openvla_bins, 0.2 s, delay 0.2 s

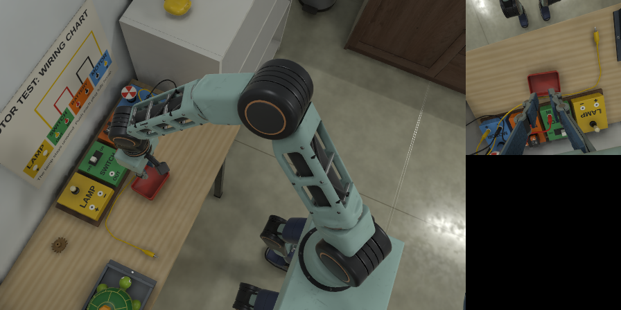R -234 35 1052, -8 33 94, -42 85 -33, 25. Base. Camera 1140, 5 -36 -93

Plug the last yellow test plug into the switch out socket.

122 169 121 114 157 116 46 128 128 128
